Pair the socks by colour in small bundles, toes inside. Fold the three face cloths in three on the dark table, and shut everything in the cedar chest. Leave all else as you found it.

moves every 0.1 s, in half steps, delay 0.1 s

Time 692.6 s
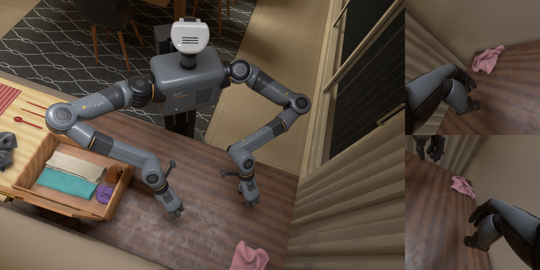C563 R489764306500600500562500421034t516522623i526572624m506572624r485572621e396683358 L565768315500600500453500588030t517476624i526430625m506430625r485429621e618715402

hold
hold
R500498500500502500500 L499500502500502500500
hold
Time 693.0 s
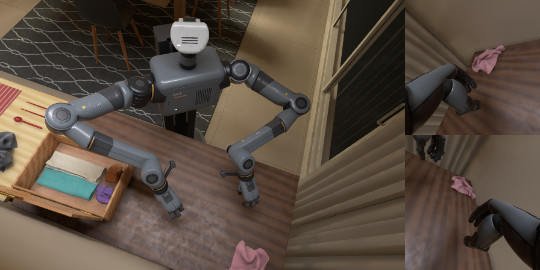C563 R489764306500600500561500421034t516522623i526572624m506572624r485572621e395683358 L564768314500600500453500588030t517476624i526430625m506430625r485429621e617715401

L502500501
hold
hold
L501504491t500498500r500502500
L502508479498500499500t500499500i500502500m500501500
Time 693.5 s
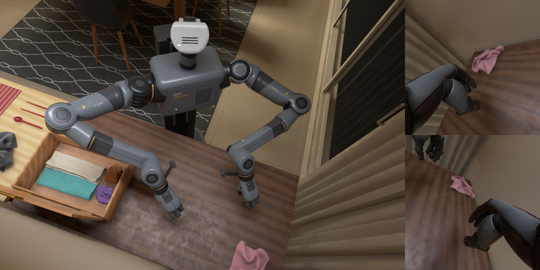C563 R488764306500600500561500421034t516522623i526572624m506572624r485572621e395683358 L565768314500600500454500589029t517476624i526430625m506430625r485430621e617715401

L501514467497498498500
L502520458495498497500
L503524449494498498500
L503528446494498498500
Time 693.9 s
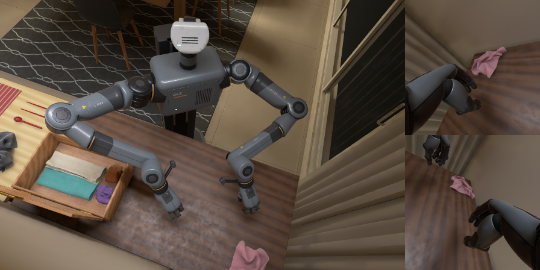C563 R488764306500600500561500421034t516522623i526572624m506572624r485572621e395683358 L565773305502600497452503588027t517475624i525432625m506431625r485431621e614718396

L502530443494496498500
L501532445495496497500e471514468
L501532448495496497500e469512467
L501532448494496498500
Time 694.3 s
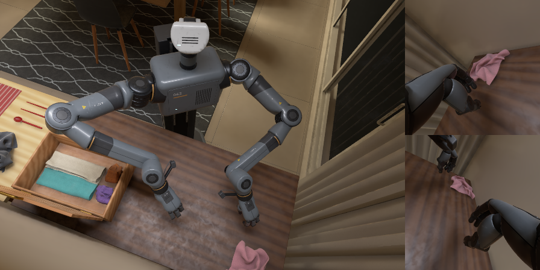C563 R489764306500600500561500421034t516522623i526572624m506572624r485572621e395683358 L566779293504600494450507586027t517475624i525432625m506431625r485431621e607722389

L501534448494496498500
L500536450494496498500
L500538450497494498500
L501538452497494498500
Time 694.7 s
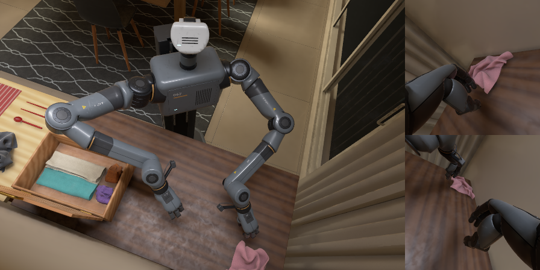C563 R489764306500600500561500421034t516522623i526572624m506572624r485572621e395683358 L566787281506600492447510584027t517475624i525432625m506431625r485431621e599727383

L500540454494494498500
L500542454494494498500
L499540458497494498500e447514474
L499536466498494499500e451510479
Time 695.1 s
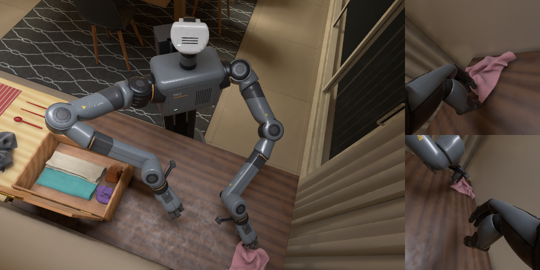C563 R488764306500600500561500421034t516522623i526572624m506572624r485572621e395683358 L566795273507599490444512582027t517475624i525432625m506431625r485431621e591730378

L500526476497496501500e462510484
L501518484
L500508493498498499500
hold
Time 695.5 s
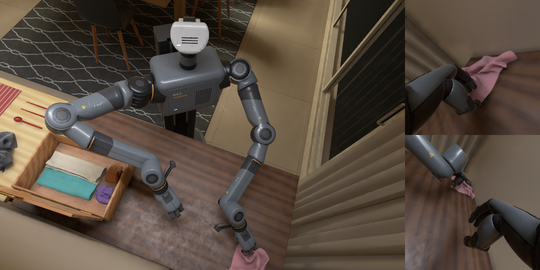C563 R488764306500600500561500421034t516522623i526572624m506572624r485572621e395683358 L567800268508599489442513580027t517475624i525432625m506431625r485431621e581732375

hold
hold
L501504498498500499500
L501510496
L500518493498500499500
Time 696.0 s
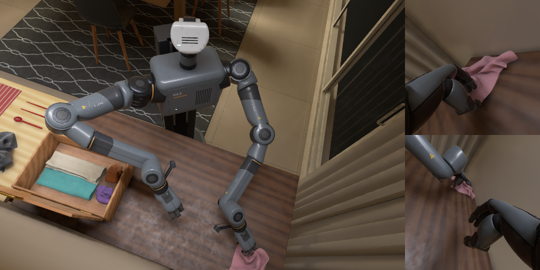C563 R488764306500600500561500421034t516522623i526572624m506572624r485572621e395683358 L567801267509599489442514580027t517475624i525432625m506431625r485431621e581732374

L501522491498500499500
L500524493
L501522496
L501518498
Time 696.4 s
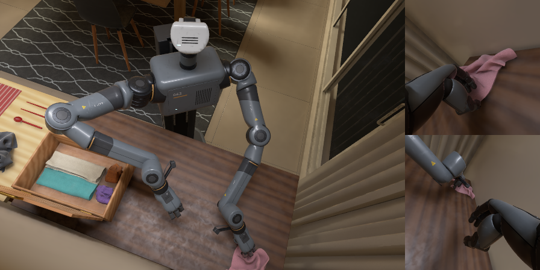C563 R488764306500600500561500421034t516522623i526572624m506572624r485572621e395683358 L567806266509599488442515580027t517475624i525432625m506431625r485431621e576735374

L503512499
L501508498
hold
hold
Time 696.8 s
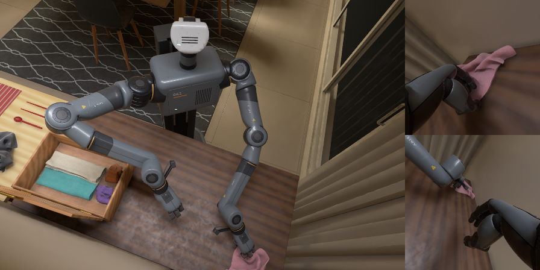C563 R488764306500600500561500421034t516522623i526572624m506572624r485572621e395683358 L567807265509599487442516580027t517475624i525432625m506431624r485431621e574736374

L501504498500500500500t500498500i500501500m500502501r500502500
L501506498498500499500t500492498i500504499m500502500r501506500
L502506497t501481495i499510498m500504499
Lt503471489i499516495m500507497r500505500
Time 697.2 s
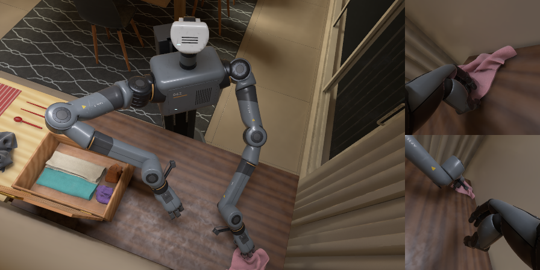C563 R488764306500600500561500421034t516522623i526572624m506572624r485572621e395683358 L567808265510599486442517580015t517467622i525436624m506434624r486436621e574736374

L501506498498500499500t503475490i499515495m500508498
L503504499i499512496m500507499r500503500
L504504498497500498500t502483493i499513496m500506499
L502504497497500498500t502482492i499514495m500506498r500503500
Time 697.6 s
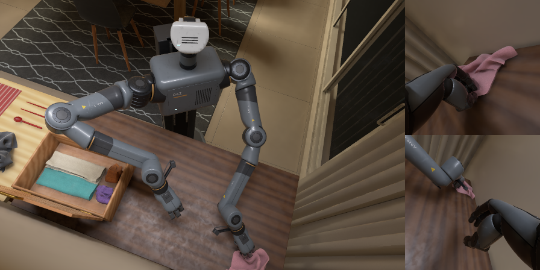C563 R488764306500600500561500421034t516522623i526572624m506572624r485572621e395683358 L567808264511598485442519580002t518458619i525440623m506439623r486439621e574736374

L501506498497500498500t503481492i499515495m500507498r500503500
L501506498497500498500t503481491i499516494r500503500
Lm500507498
Lt503480491i499517494m500508498r500502500
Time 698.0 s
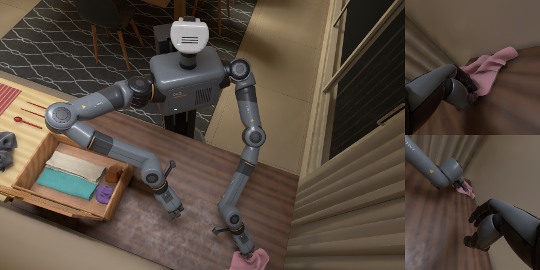C563 R488764306500600500561500421034t516522623i526572624m506572624r485572621e395683358 L568808264513597482443522579001t518457620i525440624m506441624r487444621e573737374

L503506499500500500500
Lt503479490i499518493m500508497r500502500
Lt503478490m500508497
L500506500i498518493
hold
L500500500t503478489i498519492m500509496r500501500
R498500499501502498500 L502492501
R497500498503504495500 L501478503
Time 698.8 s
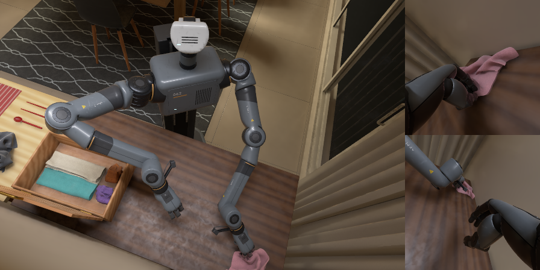C563 R488764306500600500561500421034t516522623i526572624m506572624r485572621e395683358 L568807264513597482443523579000t518457621i525440625m506441624r487446621e574737374

R496498499504504493500 L499462502
R494496501504504493500 L497450505t503477489i498520492e532474500
R493496500506506492500 L496444507e534470499
R494498498506506492500 L496444507r500501500e531472501
